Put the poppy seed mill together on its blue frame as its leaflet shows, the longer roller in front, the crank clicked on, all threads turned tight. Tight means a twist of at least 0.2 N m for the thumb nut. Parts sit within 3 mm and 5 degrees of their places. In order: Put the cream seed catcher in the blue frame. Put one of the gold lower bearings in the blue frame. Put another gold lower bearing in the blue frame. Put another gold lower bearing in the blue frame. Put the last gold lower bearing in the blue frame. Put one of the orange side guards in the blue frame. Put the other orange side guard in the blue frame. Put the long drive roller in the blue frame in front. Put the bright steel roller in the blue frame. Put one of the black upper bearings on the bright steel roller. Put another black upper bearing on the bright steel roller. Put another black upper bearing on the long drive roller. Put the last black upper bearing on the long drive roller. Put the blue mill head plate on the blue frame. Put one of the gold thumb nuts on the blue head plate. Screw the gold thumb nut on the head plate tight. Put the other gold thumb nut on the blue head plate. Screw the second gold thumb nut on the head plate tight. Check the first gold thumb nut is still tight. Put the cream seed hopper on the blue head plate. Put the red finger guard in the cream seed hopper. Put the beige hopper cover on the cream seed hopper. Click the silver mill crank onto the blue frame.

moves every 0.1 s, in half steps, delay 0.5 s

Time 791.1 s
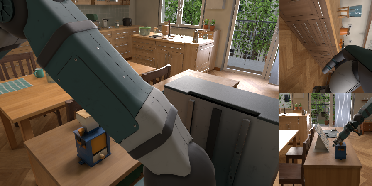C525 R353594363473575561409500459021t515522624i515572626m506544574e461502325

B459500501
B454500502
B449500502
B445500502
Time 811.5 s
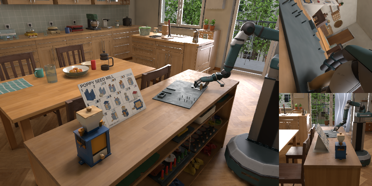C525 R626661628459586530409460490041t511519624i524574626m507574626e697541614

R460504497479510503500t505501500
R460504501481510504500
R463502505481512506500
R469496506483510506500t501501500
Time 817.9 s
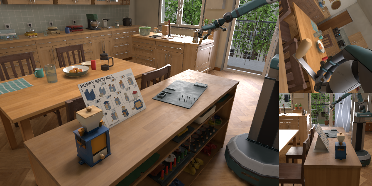C525 R632565664477589540404473505013t515529625i525555625m507558624e744487612

R565508619551508493500
R565508619552510489500
R565508621552512487500
R565508621550514484500
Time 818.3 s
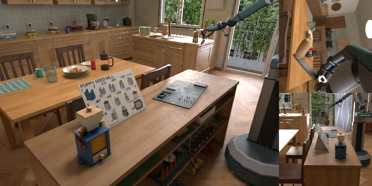C525 R646565690476569569404473494013t515529625i525555625m507558624e748486616

R563510617548514484500
R558508610546514484500
R548508595538514485500t504525491i496486494
R537508571528512488500
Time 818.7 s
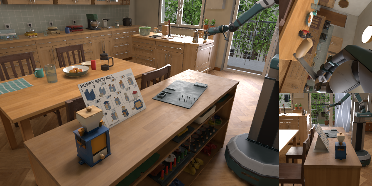C525 R660565716484539591402482491013t515529625i525555625m507558624e747489625

R525504542517508492500
R512502518508504497500
hold
hold
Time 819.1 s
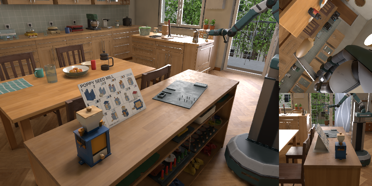C525 R673565741497506600400497497013t515529625i525555625m507558624e744497638

hold
R500498516493502495500
R500496532487504492500
R501494536487504492500
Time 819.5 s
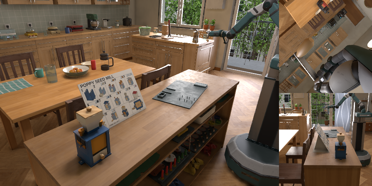C525 R678565749501495600400502502013t515529625i524555625m507558624e743502645

R500496530489502492500
R500496516493502495500
R499498504
hold
hold
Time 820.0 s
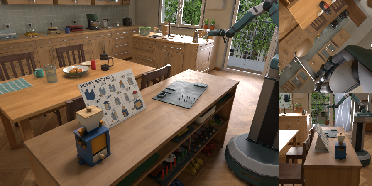C525 R678565752503500600400505503013t515529625i524555625m507558624e744502645

hold
hold
B502500500
B507500500
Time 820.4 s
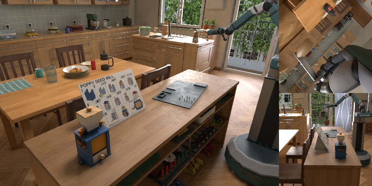C525 R678565757504505600400509504013t515529625i524556625m507558624e744502646

B512500500
B516500500
B520500499
B525500499
B529500499
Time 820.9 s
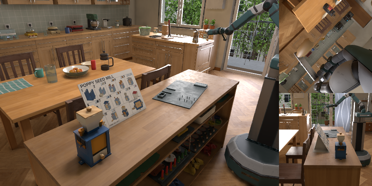C525 R677565756504505600400509504013t515529625i524555625m507558624e744502646

B534500499
B538500499
B542500499
B546500499
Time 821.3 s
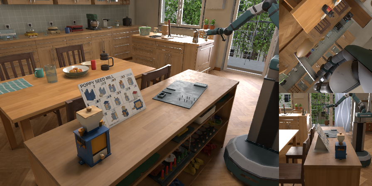C525 R673565751504505600400509504013t515529625i524555625m507558624e739502640

B549500499
B552500499
B556500499
B559500499
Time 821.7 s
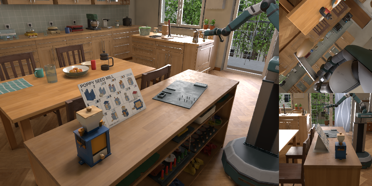C525 R663565739504505600400509504013t515529625i524555625m507558624e730502630

B562500499
B564500499
B566500498
B568500498
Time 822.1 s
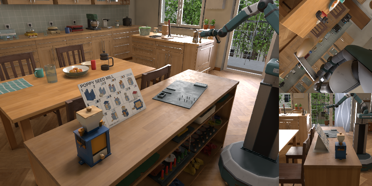C525 R649565723505505600400509504013t515529625i524555625m507558624e716502614

B570500498
B572500498
B573500498
B573500499
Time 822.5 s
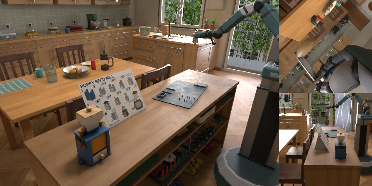C525 R631565702505505600401509504013t515529625i524556625m507558624e698502593

Rt503524491i496485493m499491496 B574500499
B574500498
B574500498
B574500498
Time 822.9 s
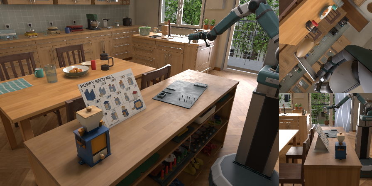C525 R611565679505505600401509505013t515529625i524556625m507558624e678502570

B573500498
B572500498
B571500499
B569500499
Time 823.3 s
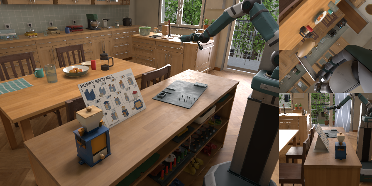C525 R590565655506505600401509505013t515529624i522556625m506558624e657502546

B567500498
B566500498
B564500499
Rt502524492 B561500499
